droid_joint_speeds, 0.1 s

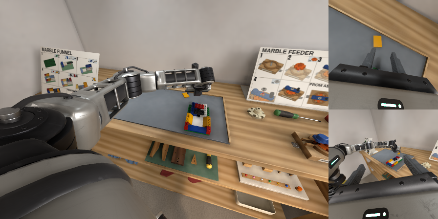R joints 27 41 18 116 -58 85 -32, 370 -212 1134, 18 98 -10, 98 -18 1, 110. L joints 73 38 -77 75 -146 81 82, 637 333 878, 50 46 -73, 67 -74 0, 43. Torso joints 355. Base. Head 43 40. Camera 102 58 1237, 56 52 -64, 68 -74 0

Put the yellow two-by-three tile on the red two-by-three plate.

[0.00, 0.00, 0.01, 0.00, 0.00, 0.00, 0.00, 0.00, 0.13, -0.42, 0.06, -1.25, 0.01, -0.19, -0.12, 0.55, 0.000, 0.000, 0.000, 0.00, 0.00, 0.00]
